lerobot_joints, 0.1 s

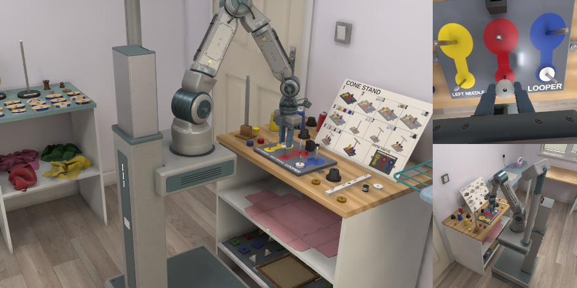R joints -15 26 -36 131 30 31 -44, 411 -103 838, -1 0 -100, -1 -100 0, 31. Torso joints 466. Base. Camera -705 -1329 1524, 50 77 -39, 84 -54 1
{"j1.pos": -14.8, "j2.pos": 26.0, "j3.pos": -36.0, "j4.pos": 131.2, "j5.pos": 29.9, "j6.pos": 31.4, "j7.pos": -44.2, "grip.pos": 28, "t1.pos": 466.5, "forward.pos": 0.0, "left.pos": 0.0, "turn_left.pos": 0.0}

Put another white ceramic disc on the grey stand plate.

{"j1.pos": -13.9, "j2.pos": 26.9, "j3.pos": -34.9, "j4.pos": 131.2, "j5.pos": 30.9, "j6.pos": 30.5, "j7.pos": -44.9, "grip.pos": 0, "t1.pos": 466.5, "forward.pos": 0.0, "left.pos": 0.0, "turn_left.pos": 0.0}
